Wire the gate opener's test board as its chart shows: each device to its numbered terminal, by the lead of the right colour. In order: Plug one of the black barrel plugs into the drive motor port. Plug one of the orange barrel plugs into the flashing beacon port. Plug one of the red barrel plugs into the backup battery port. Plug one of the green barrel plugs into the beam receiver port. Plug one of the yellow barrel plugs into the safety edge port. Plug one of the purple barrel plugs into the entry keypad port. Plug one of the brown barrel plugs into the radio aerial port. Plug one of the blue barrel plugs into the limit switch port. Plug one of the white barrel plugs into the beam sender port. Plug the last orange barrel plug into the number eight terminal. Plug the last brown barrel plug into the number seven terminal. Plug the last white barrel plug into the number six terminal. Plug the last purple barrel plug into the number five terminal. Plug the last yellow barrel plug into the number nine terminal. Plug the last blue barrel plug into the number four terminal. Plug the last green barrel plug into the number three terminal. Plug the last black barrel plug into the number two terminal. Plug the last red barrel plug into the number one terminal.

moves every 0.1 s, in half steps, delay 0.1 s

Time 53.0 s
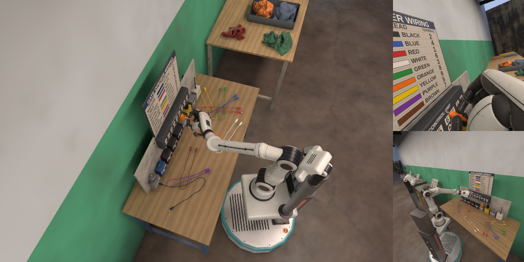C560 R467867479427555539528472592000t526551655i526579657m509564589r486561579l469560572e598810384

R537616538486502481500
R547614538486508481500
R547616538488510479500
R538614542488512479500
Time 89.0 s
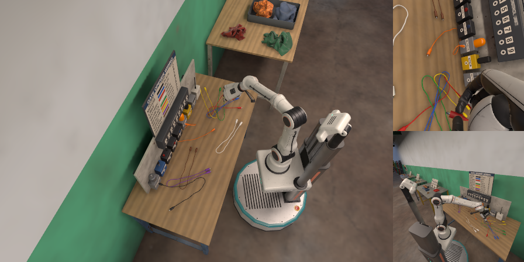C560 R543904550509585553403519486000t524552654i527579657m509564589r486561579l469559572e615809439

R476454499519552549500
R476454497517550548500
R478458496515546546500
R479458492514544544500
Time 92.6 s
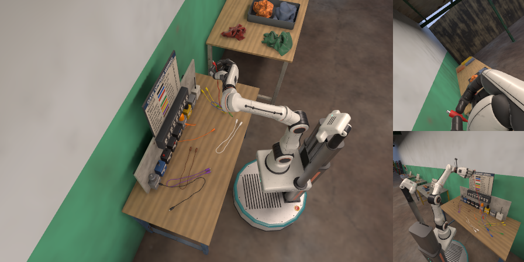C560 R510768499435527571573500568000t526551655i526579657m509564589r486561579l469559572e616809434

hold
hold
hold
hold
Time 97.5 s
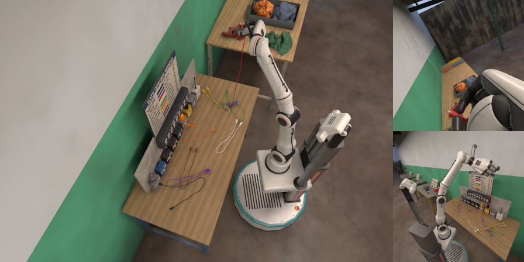C560 R549756554444550566576500564000t526552655i526579657m509564589r486561579l469559572e606811445

hold
hold
hold
hold
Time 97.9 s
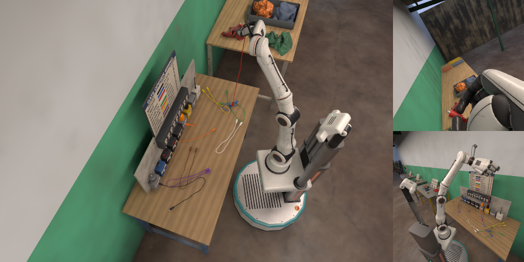C560 R549756554444550566576500564000t526552655i526579657m509564589r486561579l469559572e606811445

hold
hold
R494498511
R486498528502502502500
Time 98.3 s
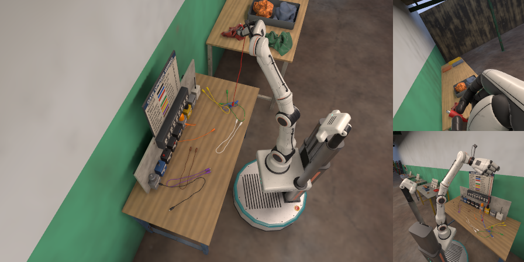C560 R549756554444550566576500564000t526552655i526579657m509564589r486561579l469559572e606811445

R473502544511504506500
R465502550520506510500
R468500549527504518500
R468500549532502523500
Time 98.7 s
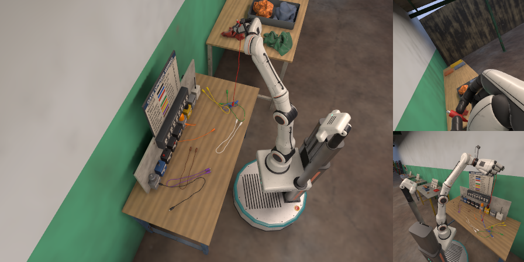C560 R544755563444542571578498562000t526552655i526579657m509564589r486561579l469559572e603811448

R465502550535496529500
R458504557534490531500t501510496i503488492
R446504577525492526500
R437504589515496517500
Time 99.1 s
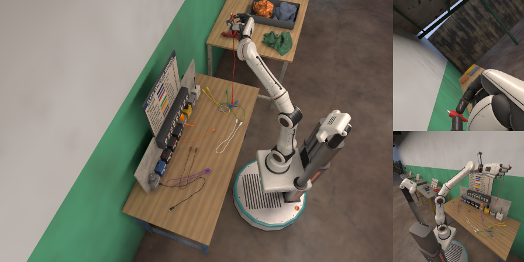C560 R535754576437513577577498564000t525552655i526579657m509564589r486561579l469559572e609810443

R440504584508500510500
R459500561507502507500
R476496538
R485496522
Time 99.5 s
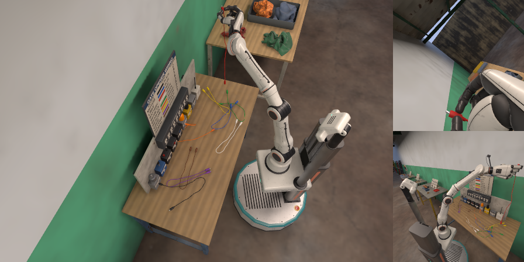C560 R523755594435502576576500565000t525551655i528579657m509564589r486561579l469559572e596815458

R495496507504500503500
Rt501509497i501489494
Rt501505498i500493495m500500499
Ri500494496
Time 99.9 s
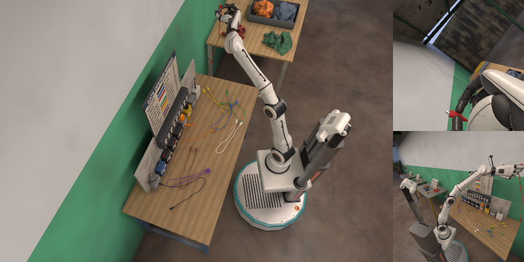C560 R521754597435500576576500565000t525551655i527579657m509564589r486561579l469559572e593817462

Rt500504498
Ri501494497
R503496496
R503496495
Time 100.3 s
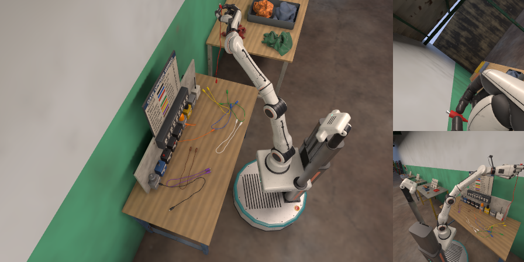C560 R521754597435499576576500565000t525551655i526579656m509564588r486561579l469559572e593817462

hold
hold
hold
hold
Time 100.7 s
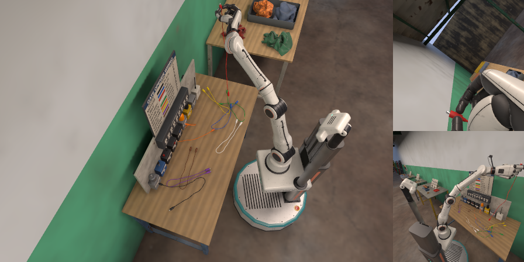C560 R521754597436499576576500564000t525551655i526579656m509564588r486561579l469559572e593817461

hold
hold
hold
hold
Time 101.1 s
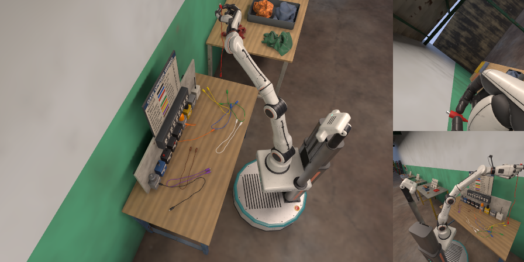C560 R521754597436499576576500564000t525551655i526579657m509564588r486561579l469559572e593817461

hold
hold
hold
hold
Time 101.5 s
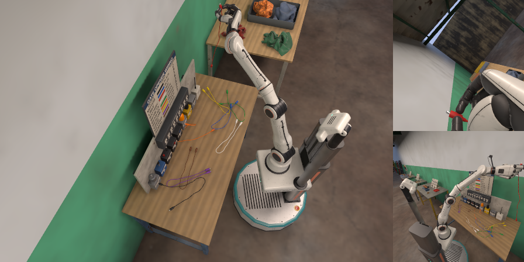C560 R521754597436499576576500564000t525551655i526579657m509564588r486561579l469559572e593817461

hold
hold
hold
hold
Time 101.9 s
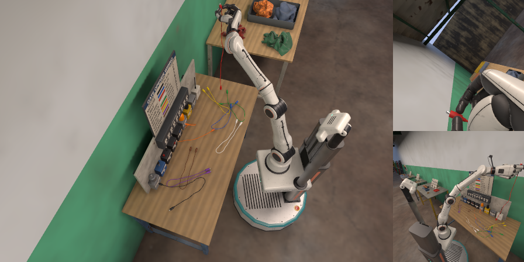C560 R521754597436499576576500564000t525551655i526579657m509564588r486561579l469559572e593817461

hold
hold
hold
hold
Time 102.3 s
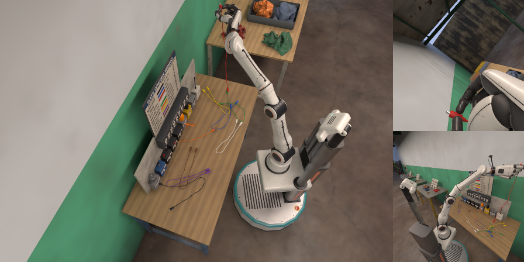C560 R521754597436499576576500564000t525551655i526579657m509564588r486561579l469559572e593817461

hold
hold
hold
hold
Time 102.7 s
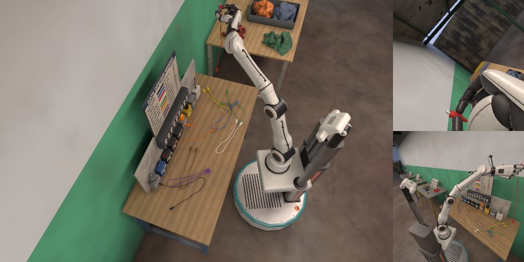C560 R521754597436499576576500564000t525551655i526579657m509564588r486561579l469559572e593817461

hold
hold
hold
hold
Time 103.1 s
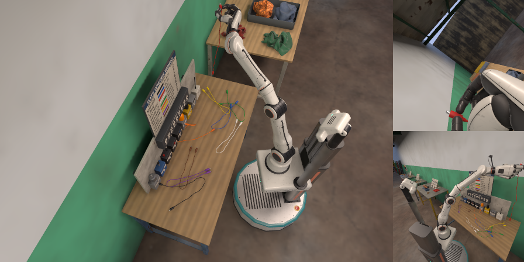C560 R521754597436499576576500564000t525551655i526579657m509564588r486561579l469559572e593817461

hold
hold
hold
hold
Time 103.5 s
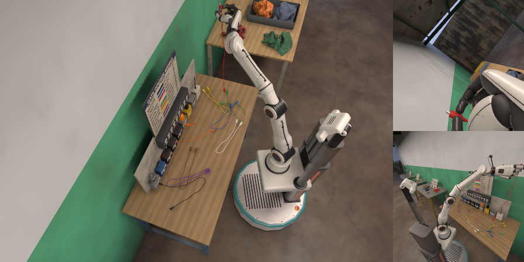C560 R521754597436499576576500564000t525551655i526579657m509564588r486561579l469559572e593817461

hold
hold
hold
R504500489498500498500
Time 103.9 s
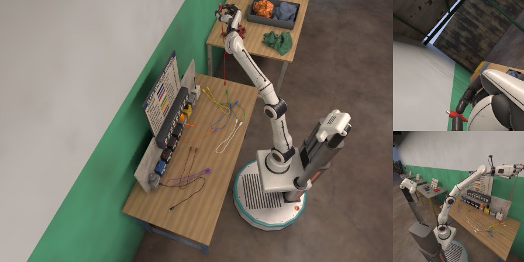C560 R521754597436499576576500564000t525551655i526579657m509564588r486561579l469559572e593817461

R509502475496498497500
R515506454496496497500
R519514435495494495500t501506498i501493496m500500501
R521520415491494492500t501507497i501492495
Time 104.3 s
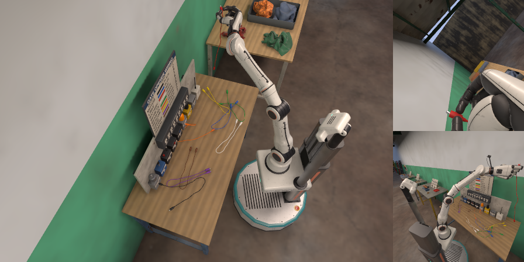C560 R522755592434502575575500566000t525551655i526579657m509564588r486561579l469559572e598814456

R522526398491492492500t502509497i502491495
R519534387491490494500t502510496i502490494
R509542382491490496500t502511496i502489494
R481544380492488498500i502488493
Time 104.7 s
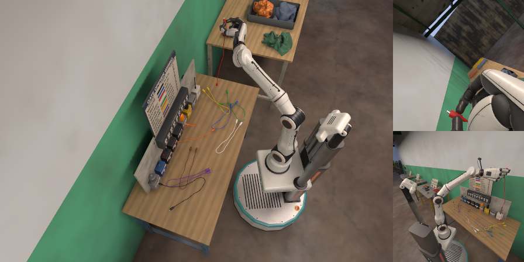C560 R526762570431508572572500570000t525551655i526579657m509564589r486561579l469559572e614809438

R451540386494488501500
R434528393495486503500t502511495
R428514394499482506500
R429504388500480508500
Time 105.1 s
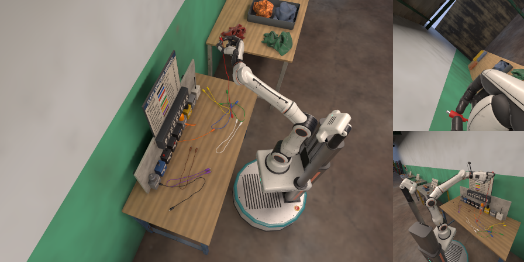C560 R518770544425509566566504575000t525551655i526579657m509564589r486561579l469559572e626810429

R431500386500480508500
R436500383502480509500
R440498382502478511500
R444498381502478511500
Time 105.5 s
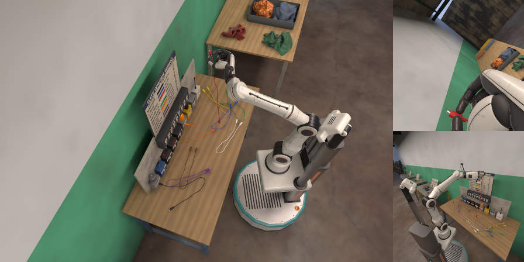C560 R503771519417503556556506583000t525551655i526579657m509564589r486561579l469559572e630810431

R447498379502478511500
R449500378502476511500
R450500372502476511500
R456500373502476511500
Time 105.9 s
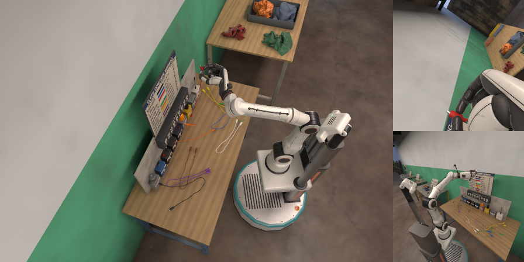C560 R491770491410495543543509590000t525551655i526579657m509564589r486561579l469559572e632810434

R458500375502476509500
R464498376502476509500
R467498371502474509500
R474498366500472508500
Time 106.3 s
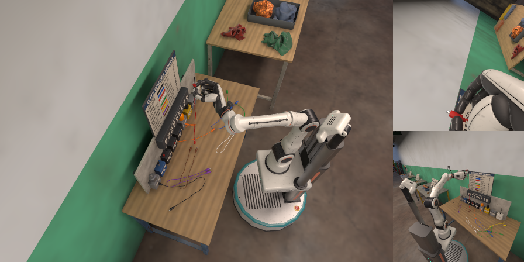C560 R482770463405488529528511596000t525551655i526579657m509564589r486561579l469559572e629810437

R480498365501472506500
R488498367501472504500
R492498368502472502500
R496496369502470502500
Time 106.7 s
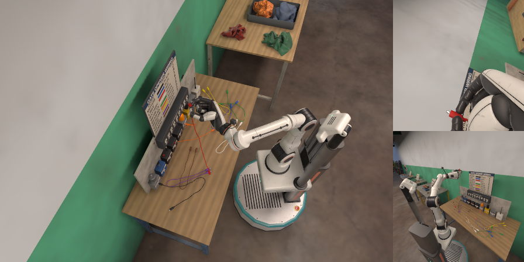C560 R478770433402483511509511599000t525551655i526579657m509564589r486561579l469559572e625810438

R497498371500470500500
R499498371500472500500
R496498369502474500500
R488498367502476500500
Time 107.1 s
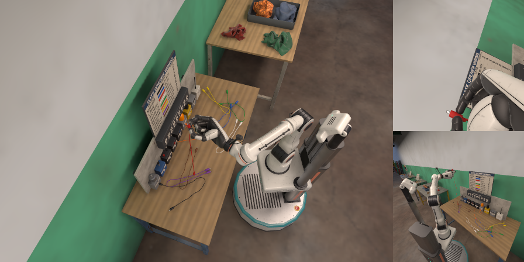C560 R477770403402483492490512599000t525551655i526579657m509564589r486561579l469559572e621809437

R482496368502478500500
R473498368500480502500
R467502369500484502500
R461516378502486502500
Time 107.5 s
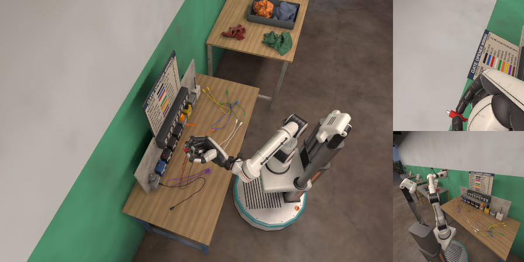C560 R473770373404483477475512596000t525551655i526579657m509564589r486561579l469559572e611810427

R463532391504488501500
R473568423509492494500
R486596458516494489500
R495598485517496487500
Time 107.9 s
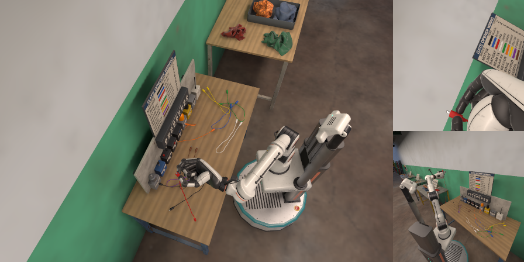C560 R466779349405486470469509595000t525551655i526579657m509564589r486561579l469559572e600813414

R500582498515498487500
R502562500512500490500
R502536502507500493500
R500518502
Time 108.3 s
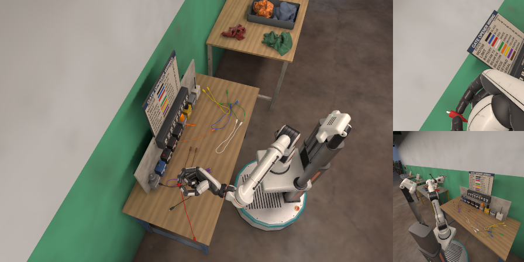C560 R465798346405497468468501595000t525551655i526579657m509564589r486561579l469559572e602813415

Rt501510496i502489494
Rt501508496i502490494
Rt500505498i501493496m500500499
Rt500504498i501494496
